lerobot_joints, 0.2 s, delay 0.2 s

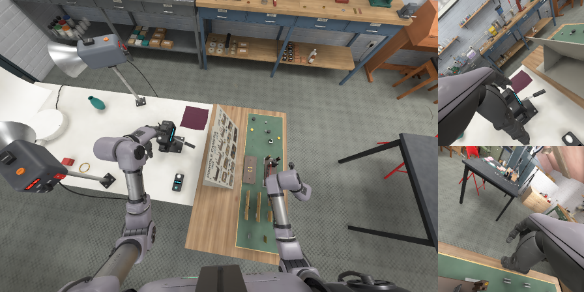R joints -15 4 105 -33 -104 111, 259 -404 148, 1 -4 -100, -41 -91 4, 17, tips 15 24 124, 22 69 126, 5 44 74, -11 40 66, -27 38 59. L joints 9 10 122 21 -94 -10, 478 269 318, 0 0 -100, -94 34 0, 96, tips 15 12 123, 26 -105 124, 5 -106 125, -16 -106 122, -40 -102 103. Torso joints 732. Base. Head -3 69. Camera 215 -3 939, 36 -2 -93, -5 -100 0
{"right_j1.pos": -15.2, "right_j2.pos": 3.9, "right_j3.pos": 104.5, "right_j4.pos": -32.8, "right_j5.pos": -104.0, "right_j6.pos": 111.4, "right_grip.pos": 18, "right_thumb_x.pos": 15.2, "right_thumb_y.pos": 24.0, "right_thumb_z.pos": 124.2, "right_index_x.pos": 22.4, "right_index_y.pos": 68.9, "right_index_z.pos": 125.6, "right_middle_x.pos": 5.0, "right_middle_y.pos": 43.8, "right_middle_z.pos": 73.9, "right_ring_x.pos": -11.3, "right_ring_y.pos": 40.3, "right_ring_z.pos": 65.6, "right_little_x.pos": -27.1, "right_little_y.pos": 37.7, "right_little_z.pos": 59.0, "left_j1.pos": 8.5, "left_j2.pos": 10.0, "left_j3.pos": 122.3, "left_j4.pos": 20.7, "left_j5.pos": -93.8, "left_j6.pos": -10.1, "left_grip.pos": 100, "left_thumb_x.pos": 15.0, "left_thumb_y.pos": 12.0, "left_thumb_z.pos": 123.1, "left_index_x.pos": 25.9, "left_index_y.pos": -105.4, "left_index_z.pos": 124.4, "left_middle_x.pos": 5.0, "left_middle_y.pos": -106.2, "left_middle_z.pos": 125.3, "left_ring_x.pos": -16.1, "left_ring_y.pos": -106.3, "left_ring_z.pos": 121.7, "left_little_x.pos": -39.7, "left_little_y.pos": -102.0, "left_little_z.pos": 103.2, "t1.pos": 732.2, "forward.pos": 0.0, "left.pos": 0.0, "turn_left.pos": 0.0, "pan.pos": -2.9, "tilt.pos": 68.8}

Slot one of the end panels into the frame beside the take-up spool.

{"right_j1.pos": -14.8, "right_j2.pos": 3.8, "right_j3.pos": 104.3, "right_j4.pos": -32.9, "right_j5.pos": -104.0, "right_j6.pos": 111.4, "right_grip.pos": 18, "right_thumb_x.pos": 15.4, "right_thumb_y.pos": 23.5, "right_thumb_z.pos": 124.2, "right_index_x.pos": 22.3, "right_index_y.pos": 68.9, "right_index_z.pos": 125.6, "right_middle_x.pos": 5.0, "right_middle_y.pos": 43.5, "right_middle_z.pos": 73.4, "right_ring_x.pos": -11.6, "right_ring_y.pos": 40.7, "right_ring_z.pos": 65.4, "right_little_x.pos": -27.6, "right_little_y.pos": 37.4, "right_little_z.pos": 58.2, "left_j1.pos": 8.8, "left_j2.pos": 10.0, "left_j3.pos": 122.1, "left_j4.pos": 20.8, "left_j5.pos": -93.6, "left_j6.pos": -10.0, "left_grip.pos": 100, "left_thumb_x.pos": 15.0, "left_thumb_y.pos": 11.9, "left_thumb_z.pos": 123.1, "left_index_x.pos": 25.9, "left_index_y.pos": -105.4, "left_index_z.pos": 124.4, "left_middle_x.pos": 5.0, "left_middle_y.pos": -106.2, "left_middle_z.pos": 125.3, "left_ring_x.pos": -16.1, "left_ring_y.pos": -106.3, "left_ring_z.pos": 121.7, "left_little_x.pos": -39.7, "left_little_y.pos": -102.0, "left_little_z.pos": 103.2, "t1.pos": 732.2, "forward.pos": -55.6, "left.pos": -7.8, "turn_left.pos": -2.5, "pan.pos": -2.9, "tilt.pos": 68.7}
